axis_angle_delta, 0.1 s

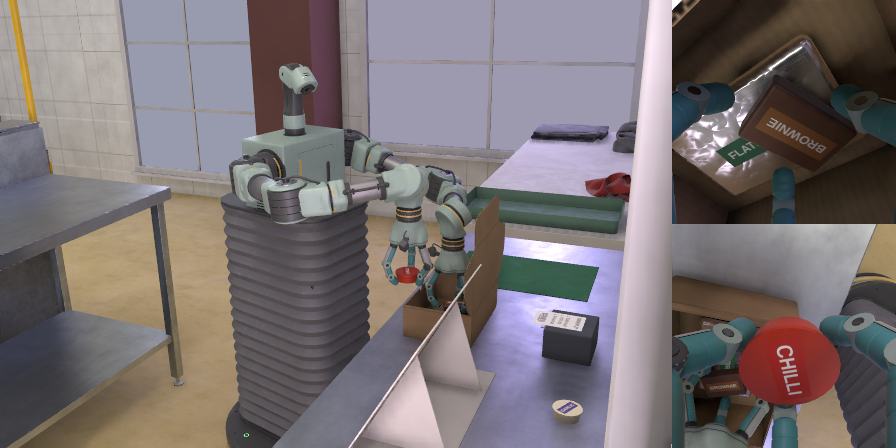R 569 -201 177, 0 0 -100, -100 6 0, 46, tips 0 -29 147, 29 18 147, -25 16 147. L 576 -7 43, 2 -2 -100, -15 99 -3, 75, tips 0 43 146, 39 -22 147, -43 -25 147. Base. Camera 1458 -1512 846, -61 72 -32, 77 64 -3

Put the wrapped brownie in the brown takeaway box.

right position: 1.1 3.8 -1.1; rotation: -0.01 -0.02 -1.00 9.9; gripper: 3.1; thumb: 0.0 0.2 0.0; index: -0.5 -0.3 -0.1; middle: 0.4 -0.1 -0.1
left position: 0.0 0.7 4.0; rotation: -0.78 -0.62 -0.09 9.1; gripper: 7.1; thumb: 0.0 0.0 0.0; index: -0.1 0.0 0.0; middle: 0.5 0.3 0.0
base: 0.0 0.0 0.0
